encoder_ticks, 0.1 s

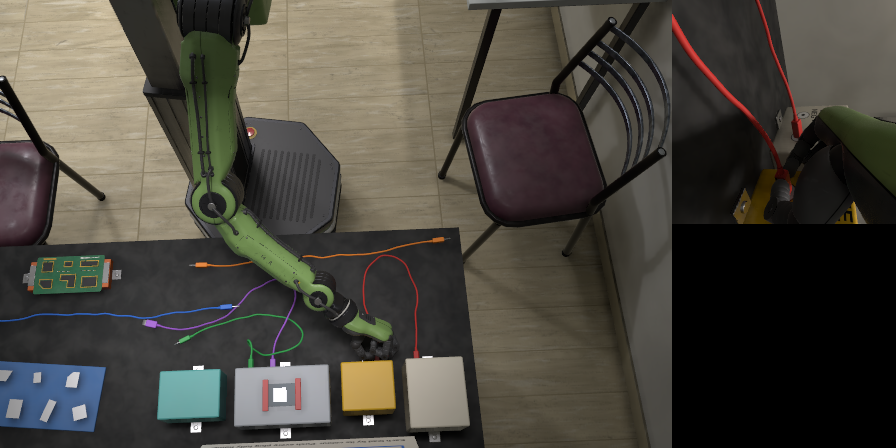R joints -5 46 58 -7 -2, 432 -645 34, 19 -71 -68, 98 20 7, 0, tips 22 36 106, 18 57 108, 7 45 63, -10 43 55. Torso joints 754. Base. Camera 399 -902 1471, -6 37 -93, 99 12 -2
1997,2568,2704,1973,2024,0,22,36,106,18,57,108,7,45,63,-10,43,55,754,0,0,2048

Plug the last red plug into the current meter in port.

1999,2568,2700,1976,2022,0,21,42,103,19,52,105,7,45,63,-10,43,55,754,0,0,2048
